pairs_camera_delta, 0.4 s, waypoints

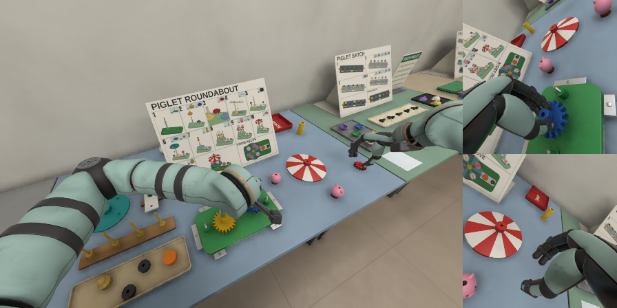R 381 15 490, -6 75 66, -11 -66 75, 33, tips 12 16 105, 20 62 105, 5 62 105. L 61 133 463, 8 75 66, -33 65 -69, 10, tips 12 -27 104, 21 -50 105, 6 -50 105. Base. Head 11 26. Camera 469, -5 -74 -67

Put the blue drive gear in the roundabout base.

R: position x=-1 y=+0 z=+0 rotation rx=+0.1 ry=-0.3 rz=-0.4 grip=+1 thumb thumb_x=+0 thumb_y=+0 thumb_z=+0 index index_x=+0 index_y=+0 index_z=+0 middle middle_x=+0 middle_y=+0 middle_z=+1 | L: position x=+1 y=+2 z=+2 grip=-10 thumb thumb_x=+1 thumb_y=-7 thumb_z=-2 index index_x=-2 index_y=+5 index_z=-2 middle middle_x=+0 middle_y=+3 middle_z=-1 | base forward=+0 left=+0 turn_left=+0.0
